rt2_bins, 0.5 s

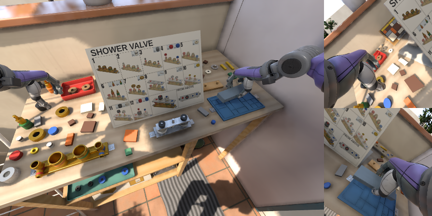R 576 -303 90, 0 -1 -100, 91 42 0, 36, tips 15 22 124, 24 72 125, 6 73 125, -10 41 58. L 491 378 142, 0 0 -100, -100 -1 0, 52, tips 15 -13 124, 23 -80 125, 6 -80 126, -10 -40 66. Base. Head 0 52. Camera 174 0 487, 62 0 -78, 0 -100 0

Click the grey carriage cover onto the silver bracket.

0 92 205 139 129 129 122 199 128 128 128 128 129 129 128 128 128 128 130 126 128 128 128 128 128 128 116 128 128 128 128 128 128 128 128 128 128 128 128 128 128 128 128 128
